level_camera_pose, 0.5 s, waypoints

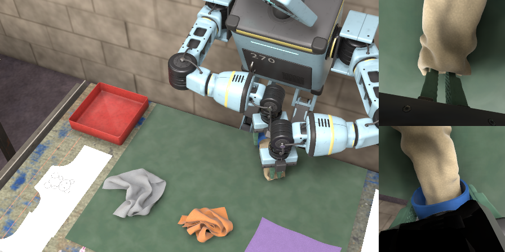R 229 1263 1025, 2 100 1, -100 2 -6, 73. L 243 1287 898, 1 100 1, 100 -2 7, 12. Base. Camera 2158, -3 75 66, 100 3 0
R557816506502600501400502494073 L561822475501600501600498507012 B500500500

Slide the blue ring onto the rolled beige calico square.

R557816504502600501400502494068
